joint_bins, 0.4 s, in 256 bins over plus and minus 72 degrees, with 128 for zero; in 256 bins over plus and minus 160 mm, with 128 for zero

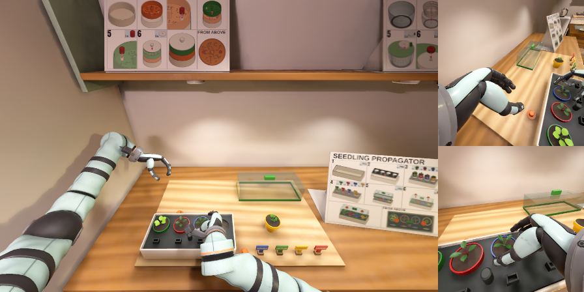R joints 33 10 -54 113 18 -108 150, 437 59 96, 40 58 -71, 82 -57 -1, 44, tips 13 1 105, 13 79 106, 5 37 62. L joints 59 37 -10 54 127 -119 30, 566 227 200, -48 -45 -76, -76 64 10, 32, tips 12 -17 104, 18 -61 105, 4 -62 105. Torso joints 302. Base. Camera 122 2 596, 86 0 -51, 0 -100 0

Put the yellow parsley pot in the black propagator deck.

121 145 140 150 140 122 123 148 128 121 127 128 135 126 128 128 130 128 128 128 128 128 128 128 102 128 128 128 128 128 128 128 128 128 128 128 128 128
